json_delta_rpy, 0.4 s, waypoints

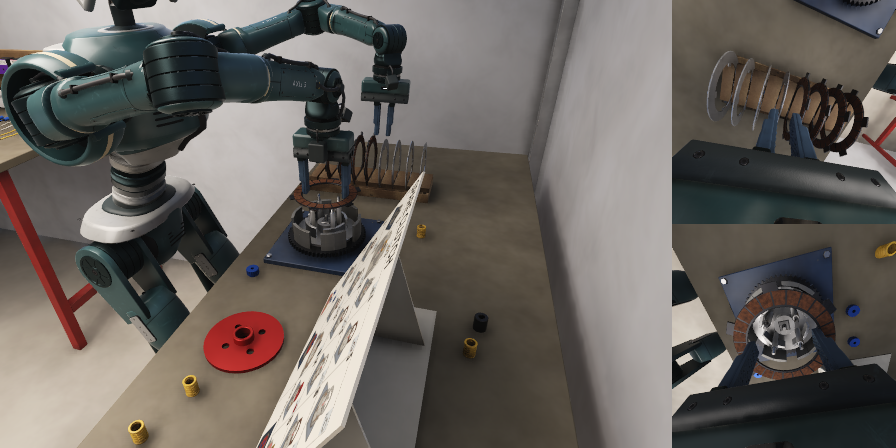R 421 1 131, -1 0 -100, 100 1 -1, 74. L 481 276 168, -4 -4 -100, -99 -10 4, 17. Base. Camera 689 -748 531, -27 81 -52, 95 30 -3

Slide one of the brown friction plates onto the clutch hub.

{"right": {"position": {"x": -0.5, "y": 0.2, "z": 0.6}, "rotation": {"roll": 0.1, "pitch": 0.0, "yaw": 0.0}, "grip": 0.71}, "left": {"position": {"x": 4.5, "y": 12.1, "z": -31.7}, "rotation": {"roll": 2.1, "pitch": -2.4, "yaw": -5.3}}, "base": {"forward": 0.1, "left": 0.1, "turn_left": 0.0}}
